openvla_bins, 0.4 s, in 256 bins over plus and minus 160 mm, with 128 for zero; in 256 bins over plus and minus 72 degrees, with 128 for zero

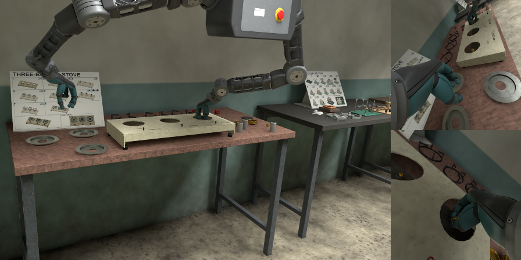R 36 -46 1766, -7 96 27, -64 -25 72, 7, tips 15 36 124, 23 56 124, 7 59 124, -10 43 56. L -531 -102 1385, -6 96 27, -47 21 -86, 27, tips 15 -26 125, 24 -68 125, 6 -68 125, -10 -40 66. Base. Camera 490, 6 -96 -27

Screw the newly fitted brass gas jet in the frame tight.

128 128 127 126 157 137 0 125 124 130 129 130 129 128 129 129 128 128 128 128 128 128 128 128 128 72 128 128 128 128 128 128 128 128 128 128 128 128 128 128 128
